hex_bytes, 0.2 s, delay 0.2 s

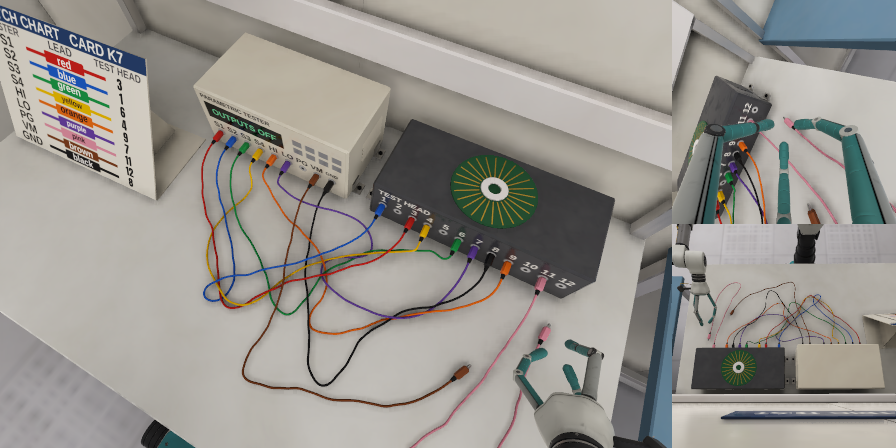R 360 641 81, 42 68 60, -39 74 -55, 35, tips 0 -24 200, 20 12 199, -20 12 199. Base. Camera 724, 0 89 45, 100 0 0

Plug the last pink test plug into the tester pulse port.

7F27FE81D800800800CDD800800800800800800800800800800800800
